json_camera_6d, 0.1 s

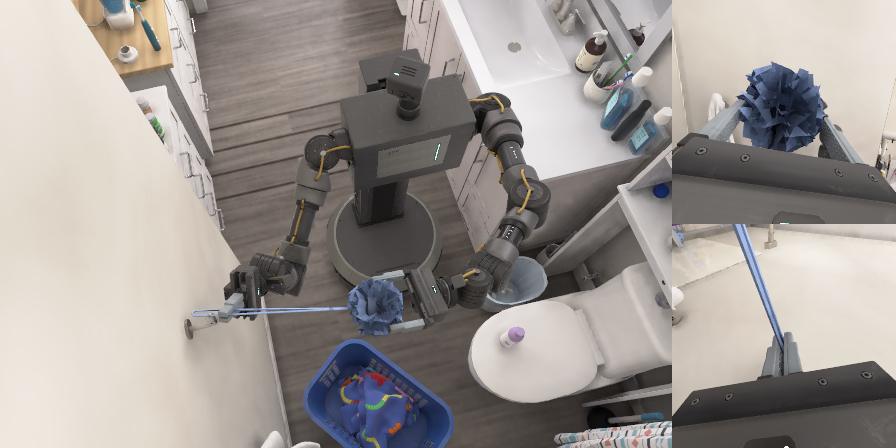R -224 184 1068, -29 35 -89, -3 -93 -36, 3. L 102 165 1091, -94 13 -30, -28 -79 54, 103. Camera 2559, -4 -38 -92
{"right": {"position": [-0.224, 0.184, 1.068], "rotation": [0.958, 0.076, -0.276, -0.030, -0.932, -0.361], "gripper": 0.003}, "left": {"position": [0.102, 0.165, 1.091], "rotation": [0.173, -0.595, -0.785, -0.282, -0.793, 0.540], "gripper": 0.103}}

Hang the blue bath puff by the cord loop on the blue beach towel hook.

{"right": {"position": [-0.224, 0.191, 1.072], "rotation": [0.956, 0.072, -0.283, -0.038, -0.929, -0.368], "gripper": 0.000}, "left": {"position": [0.102, 0.166, 1.091], "rotation": [0.173, -0.594, -0.786, -0.285, -0.794, 0.537], "gripper": 0.093}}
